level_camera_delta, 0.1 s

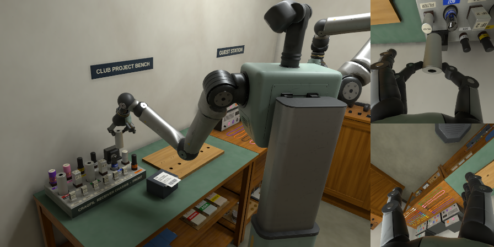R 653 344 1365, 0 100 0, -99 0 -14, 126, tips 0 -75 145, 23 74 147, 0 74 147, -23 74 147. L -320 597 1287, -28 86 41, -78 4 -62, 33, tips 0 26 144, 23 -78 145, 0 -24 145, -23 -89 140. Base. Camera 845, 1 38 92, 100 -4 0

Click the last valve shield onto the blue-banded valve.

R500500500 L486501469500500500485t500462480i500500500m500553463r500500500 B500500500
